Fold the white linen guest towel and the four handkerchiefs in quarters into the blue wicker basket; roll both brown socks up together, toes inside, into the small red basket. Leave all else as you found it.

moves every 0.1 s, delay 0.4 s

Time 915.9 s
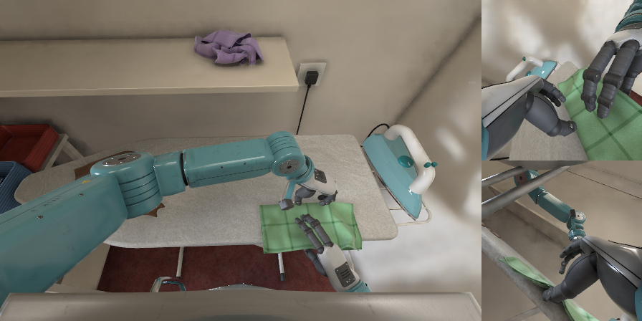C555 R543634288460549577477413544075t515502624i521592626m504592625e564594183 L551630309499600500400499494047t515484624i521422626m504422625e458577293 E500554

R500502499t500504500i500496500m500495500
R500502499t500504500i500495500m500495500
R501502499t500504500i500495500m500495500
R501502499t500504500i500495500m500495500
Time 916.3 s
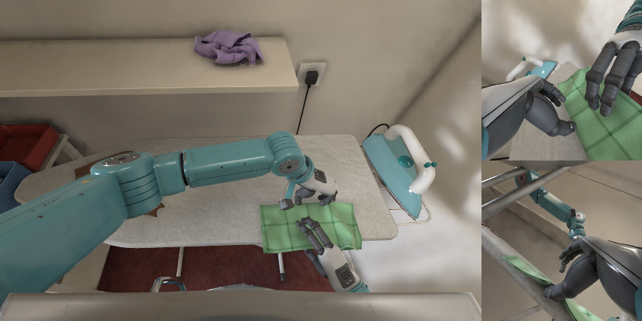C555 R544635288460549577477413544065t515507624i521587626m504586626e564594184 L551630309499600500400499494047t515484624i521422626m504422625e458577293 E500554

R501502499t500504500i500495500m500495500
R501502499t500504500i500495500m500495500
R501502499t500504500i500495500m500495500
R501502499t500504500i500495500m500495500
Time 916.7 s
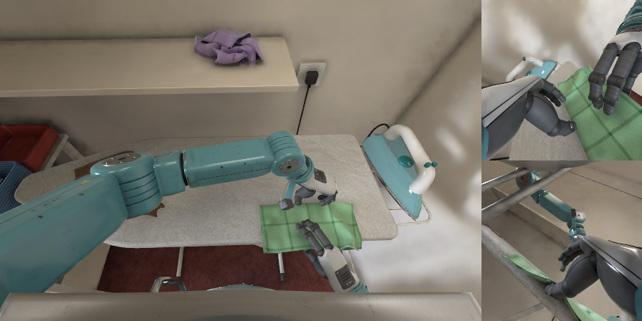C555 R544636287460549577477413544056t515511624i521582626m504581626e564594184 L551630309499600500400499494047t515484624i521422626m504422625e458577293 E500554

R501502499t500504500i500494500m500494500
R500502499t500504500i500494500m500494500
R500502499t500504500i500494500m500494500
R501502499t500505500i500494500m500494500
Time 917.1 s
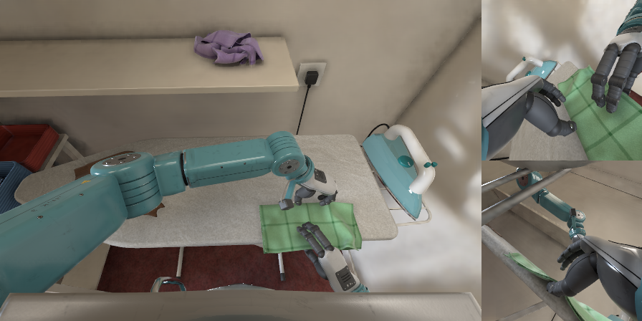C555 R544637287460549577477413544045t515515624i521576626m504575626e564594184 L551630309499600500400499494047t515484624i521422626m504422625e458577293 E500554

R501503499t500505500i500494500m500494500
R501503499499499500500t500505500i500494500m500494500
R501502499t500505500i500494500m500494500
R501502499500500500500t500505500i500494500m500494500
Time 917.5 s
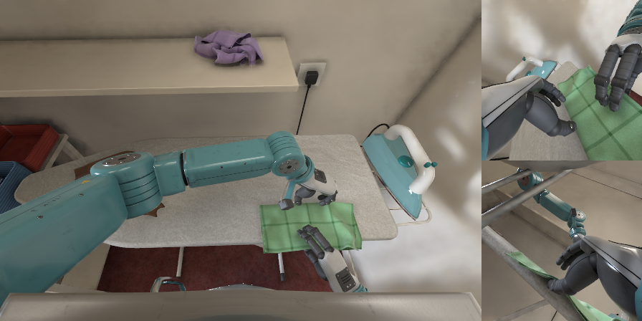C555 R544638286460549577477413544034t515520624i521569626m505568626e564594184 L551630309499600500400499494047t515484624i521422626m504422625e458577293 E500554

R501502499t500505500i500494500m500494500
R501502499t500506500i500494500m500494500
Rt500506500i500493500m500494500
R500502499t499506499i500493499m500494499
